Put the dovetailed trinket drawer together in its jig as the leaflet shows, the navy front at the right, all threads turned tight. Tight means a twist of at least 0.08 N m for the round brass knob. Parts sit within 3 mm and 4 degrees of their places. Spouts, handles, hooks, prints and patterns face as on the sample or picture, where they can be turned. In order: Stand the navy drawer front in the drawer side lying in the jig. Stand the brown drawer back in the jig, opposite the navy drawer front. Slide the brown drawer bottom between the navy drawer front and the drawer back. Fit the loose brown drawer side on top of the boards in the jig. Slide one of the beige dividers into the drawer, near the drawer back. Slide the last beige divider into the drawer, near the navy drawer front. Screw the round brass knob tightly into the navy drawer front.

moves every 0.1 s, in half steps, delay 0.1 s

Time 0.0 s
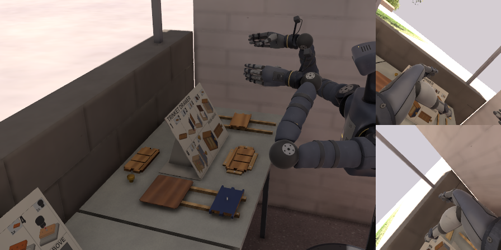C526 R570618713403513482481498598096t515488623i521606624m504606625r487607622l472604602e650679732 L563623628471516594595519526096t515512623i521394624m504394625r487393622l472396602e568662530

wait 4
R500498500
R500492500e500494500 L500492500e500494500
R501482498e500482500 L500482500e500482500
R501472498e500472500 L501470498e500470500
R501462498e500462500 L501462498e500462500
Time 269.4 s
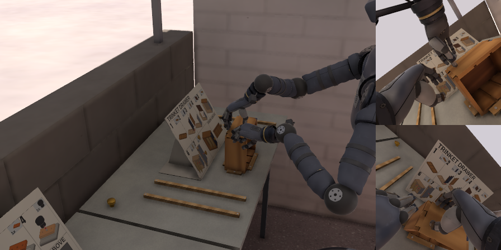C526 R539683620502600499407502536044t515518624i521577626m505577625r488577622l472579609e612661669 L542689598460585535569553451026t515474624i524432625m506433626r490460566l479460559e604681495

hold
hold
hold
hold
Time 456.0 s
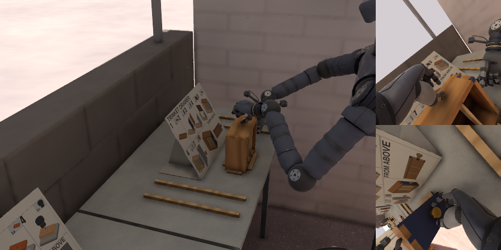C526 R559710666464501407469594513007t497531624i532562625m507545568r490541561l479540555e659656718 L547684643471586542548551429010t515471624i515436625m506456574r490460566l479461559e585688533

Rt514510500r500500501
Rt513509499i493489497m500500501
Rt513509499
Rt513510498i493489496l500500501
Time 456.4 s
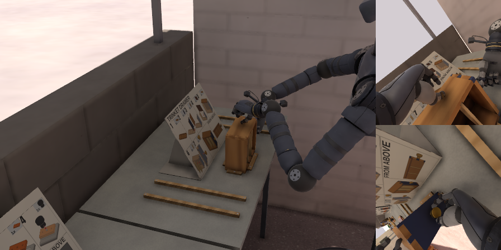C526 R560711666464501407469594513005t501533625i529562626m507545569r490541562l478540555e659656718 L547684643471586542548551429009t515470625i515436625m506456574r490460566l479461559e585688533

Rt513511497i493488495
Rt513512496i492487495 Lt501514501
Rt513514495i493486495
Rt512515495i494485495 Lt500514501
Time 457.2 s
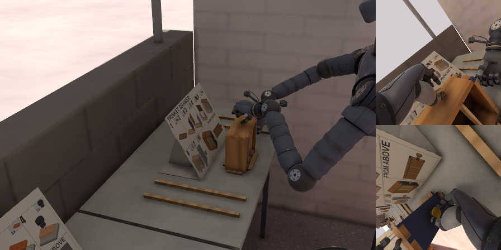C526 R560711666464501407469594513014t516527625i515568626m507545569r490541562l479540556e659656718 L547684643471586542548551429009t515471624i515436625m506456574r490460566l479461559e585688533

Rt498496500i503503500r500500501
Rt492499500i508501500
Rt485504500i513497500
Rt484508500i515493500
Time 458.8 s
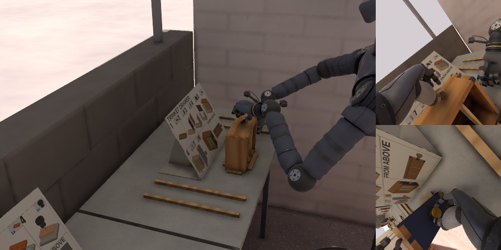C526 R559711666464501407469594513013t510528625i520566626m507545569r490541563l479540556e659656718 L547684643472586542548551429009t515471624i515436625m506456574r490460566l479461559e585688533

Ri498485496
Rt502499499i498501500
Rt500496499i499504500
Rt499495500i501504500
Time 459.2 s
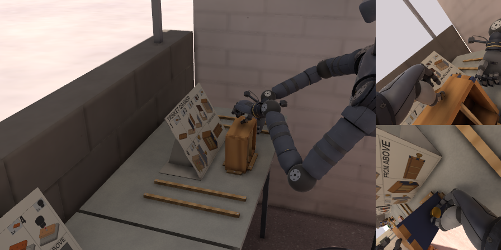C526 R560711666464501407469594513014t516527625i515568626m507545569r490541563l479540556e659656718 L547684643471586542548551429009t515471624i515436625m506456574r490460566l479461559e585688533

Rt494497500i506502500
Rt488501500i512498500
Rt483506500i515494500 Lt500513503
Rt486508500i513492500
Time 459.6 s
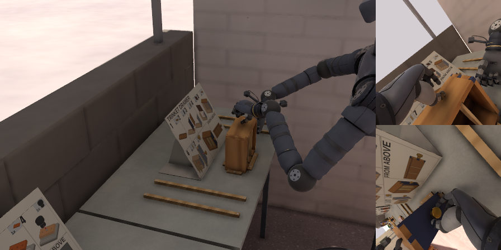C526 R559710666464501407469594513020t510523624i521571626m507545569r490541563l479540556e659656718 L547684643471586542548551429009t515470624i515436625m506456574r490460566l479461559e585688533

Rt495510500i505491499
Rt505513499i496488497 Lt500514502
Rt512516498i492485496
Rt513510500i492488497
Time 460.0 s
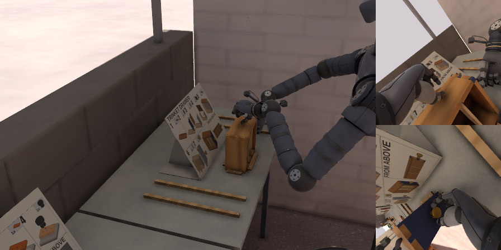C526 R559710666464501407469594513005t499533624i532561625m507545569r490541563l479540556e659656718 L547684643471586542548551429009t515470625i515436625m506456574r490460566l479461559e585688533

Rt513509499i493489497
Ri493489496 Lt499515501
Rt513510497i493488495
Rt513511496i493488495
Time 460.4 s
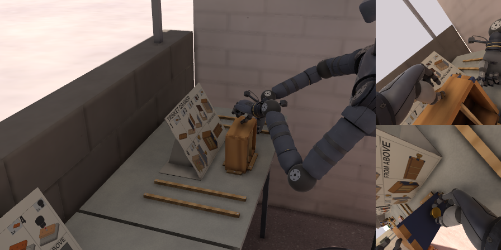C526 R560711666464501407469594513007t503532625i528562626m507545569r490541563l479540556e659656718 L547684643471586542548551429009t515470625i515436625m506456574r490460566l479461559e585688533

Rt514513496i493488495
Rt513514495i493487495
Rt511515495
Rt509516495i496484496
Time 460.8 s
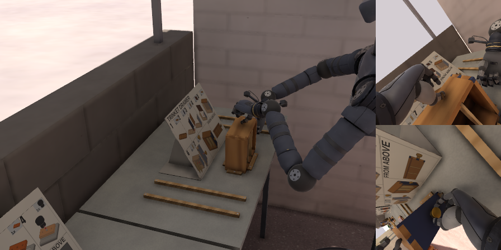C526 R560711666464501407469594513013t512528625i519567626m507545569r490541563l479540556e659656718 L547684643472586542548551429009t515471624i515436625m506456574r490460566l479461559e585688533

Rt502500500i497500500 Lt499515501
Rt500497500i498503500
Rt500495499i500504499
Rt497497499i503503499
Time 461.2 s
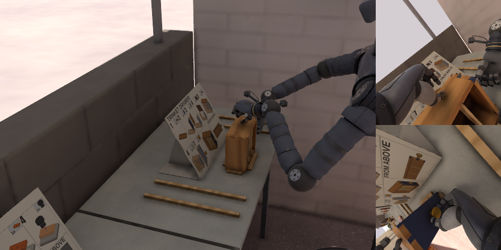C526 R559710666464501407469594513017t515525625i515570626m507545569r490541563l479540556e659656718 L547684643471586542548551429010t515471624i515436625m506456574r490460566l479461559e585688533

Rt490499500i509500500
Rt484504500i514496500 Lt499514502
Rt484508500i515492500
Rt491509500i508492500
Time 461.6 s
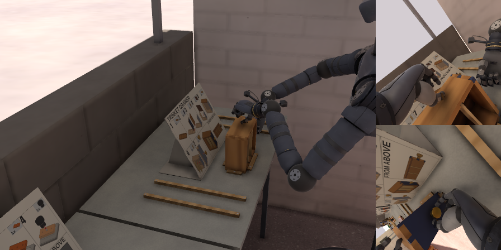C526 R559710666464501407469594513017t503525624i527569626m507545569r490541563l479540556e659656718 L547684643471586542548551429010t515471624i515436625m506456574r490460566l479461559e585688533

Rt502512500i500489499
Rt510515499i493486497
Rt512515498i492485496 Lt500513502
Rt513509499i493489496
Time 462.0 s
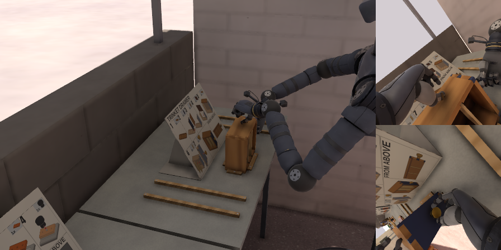C526 R559710666464501407469594513004t499534625i531561626m507545569r490541563l479540556e659656718 L547684643471586542548551429010t515471624i515436625m506456574r490460566l479461559e585688533

hold
Rt514509498i493489496
R498500499t514511497i493489495
Rt514512496i492488495 Lt500513503
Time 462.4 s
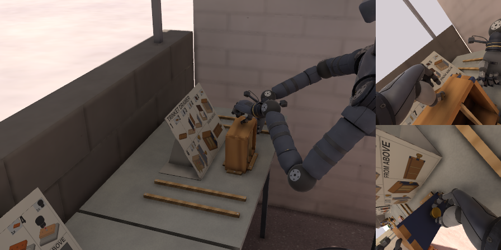C526 R559711666464501407469594513007t502532625i528562626m507545569r490541563l479540556e659656718 L547684643472586542548551429010t515471624i515436625m506456574r490460566l479461559e585688533

Rt514513496i492487495
Rt514514495
Ri495485495 Lt500513502
Rt512516495
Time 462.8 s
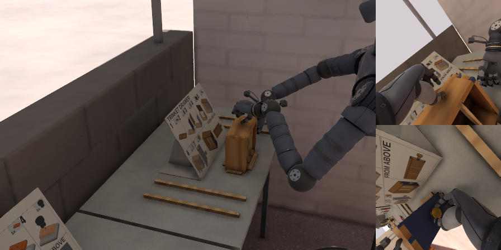C526 R559711666463501407469594513012t507528624i520566626m507545569r490541563l479540556e659656718 L547684643472586542548551429009t515470625i515436625m506456574r490460566l479461559e585688533

Rt507498500i496503500
Rt506495500i499505500
Rt504495500i501505500
Rt495498500i507502500
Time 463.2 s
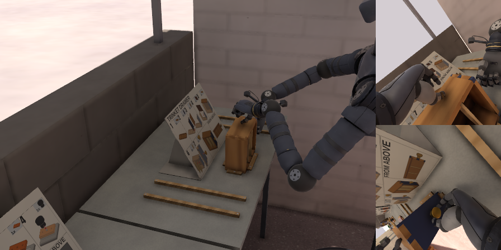C526 R559710666464501407469594513016t513526624i515569626m507545569r490541563l479540556e659656718 L547684643472586542548551429009t515470625i515436625m506456574r490460566l479461559e585688533

Rt487502500i513497500
Rt483507500i515493500 Lt499514501
Rt488509500i511492500
Rt498510500i503491499
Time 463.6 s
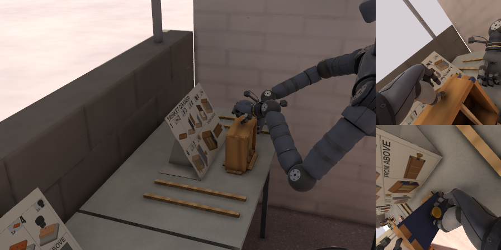C526 R559710666464501407469594513016t503525624i528569626m507545569r490541563l479540556e659656718 L547684643471586542548551429009t515470625i515436625m506456574r490460566l479461559e585688533

Rt507513499i495487497
Rt512515498i492485495
Rt513509500i493488497
Rt513509499
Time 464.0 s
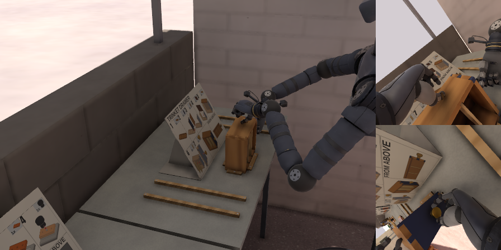C526 R559710666464501407469594513004t500534624i530561625m507545569r490541563l479540556e659656718 L547684643472586542548551429009t515471624i515436625m506456574r490460566l479461559e585688533

Ri493489496
Rt514510497i492489495
Rt515510497i492489495
Rt516511496i492488495
Rt517512496i493488495
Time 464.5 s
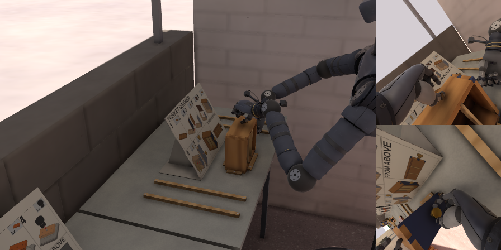C526 R559710666463501407468594513007t502532623i525563626m507545569r490541563l479540556e659656718 L547684643472586542548551429009t515471624i515436625m506456574r490460566l479461559e585688533

Ri494487495
Rt515514496i495486496
Rt507513497i497488497 Lt499513502
Rt503504499i498496499
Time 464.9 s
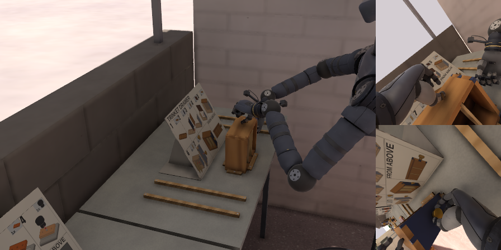C526 R558710666463500407468594513010t515530624i517565626m507545569r490541563l479540556e658656718 L547684643472586542548551429010t516471624i515436625m506456574r490460566l479461559e585688533

Rt499494500i498506500
Rt499492500i498508500
hold
Lt499513502
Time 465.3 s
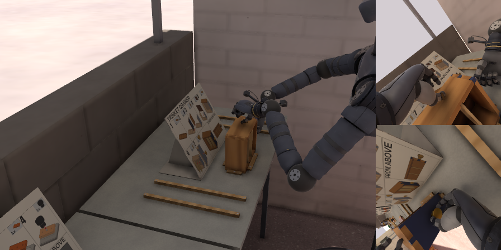C526 R559710666464501407469594513017t517525624i515569626m507545569r490541563l479540556e659656718 L547684643472586542548551429010t515471624i515436625m506456574r490460566l479461559e585688533

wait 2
Rm500500501
Ri500499500m500499504r500500502l500500502
Rt499500501 Lt499512502
Rt499495501i500504500m500499504 L497512500t499518501i500494500
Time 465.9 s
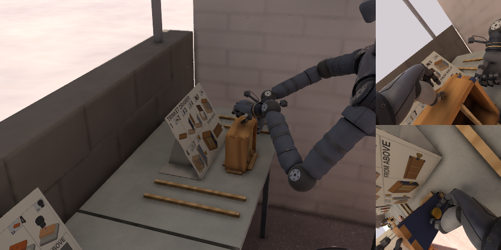C526 R560710666464501407469594513021t516522624i515572626m507544571r490541563l479540557e659656718 L547684643472586542548551429009t515471624i515436625m506456574r490460566l479461559e585688533

R499502502t499487501i500513500r500500502l500499501 L497502500t499528500i500486500
R500502507t500487500i500513500 L497488500t499530499
R505500516r500499501l500499501 L500478497t498528499
R512498527 L502470487t499520498
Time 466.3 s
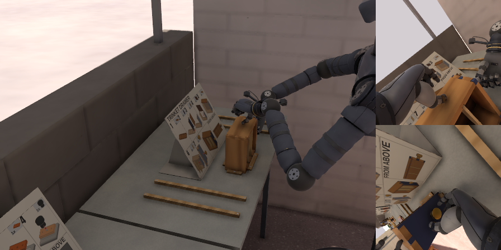C526 R559711666464501407469594513036t515512625i515582626m507543575r490541566l479540559e659656718 L547682643472586542549550429028t515484625i515425625m506456574r490460566l479461559e584687534

R523492540l500500501 L506458462t499509499
R530484550 L510448440t501489501
R541474558 L513448425t501483501
R547466560 L513452425t501484501
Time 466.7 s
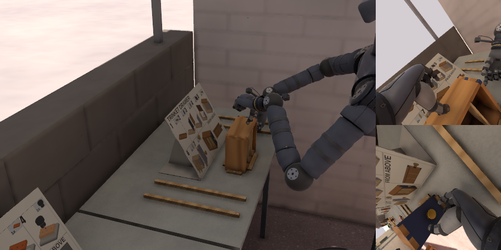C526 R564709675463501407469594513041t515508625i515585626m507543575r490540566l478539559e664654720 L548673636472586541549550428046t514501624i515422625m506456574r490460566l479461559e582684529

R536472545 L510466447
R519484524 L504482471
R506496509
R500500503 L498500499
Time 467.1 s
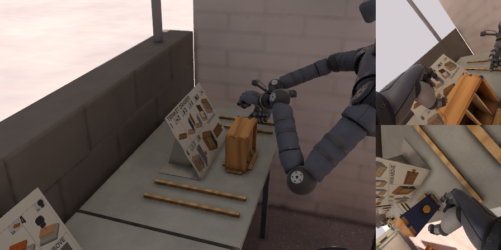C526 R572703685463501407469594513041t515508625i515585626m507543575r490540566l478539560e672649722 L550665623472586542549550429031t515485625i515422625m506456574r490460566l479461559e581680519

hold
hold
hold
hold
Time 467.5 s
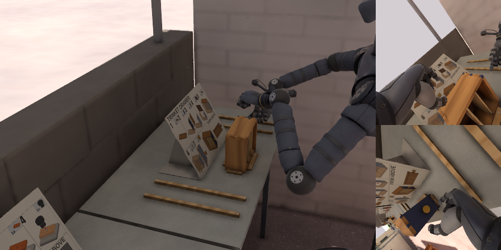C526 R572703685464501407469594513041t515508625i515585626m507543575r490540566l478539560e673649722 L550665623472587541549550428031t515485625i515422625m506456574r490460566l479461559e581680519

hold
hold
hold
hold
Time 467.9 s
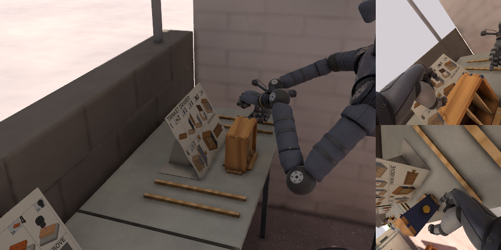C526 R572703685464501407469594513041t515508625i515585626m507543575r490540566l478539560e673649722 L550665623472587541549550428031t515485625i515422625m506456574r490460566l479461559e580680519

hold
hold
hold
hold
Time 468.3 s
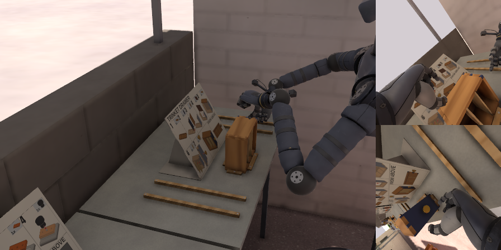C526 R572703685464501407469594513041t515508625i515585626m507543575r490540566l478539560e672649722 L550665623472587541549550428031t515485625i515422625m506456574r490460566l479461559e580680519

hold
hold
hold
hold
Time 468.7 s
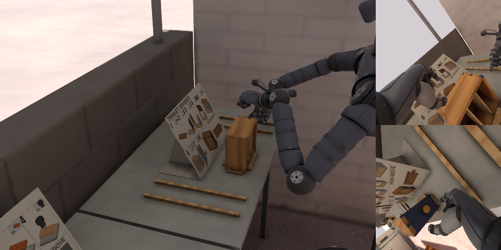C526 R572703685464501407469594513041t515508625i515585626m507543575r490540566l478539560e672649722 L550665623472587541549550428031t515485625i515422625m506456574r490460566l479461559e580680519

done
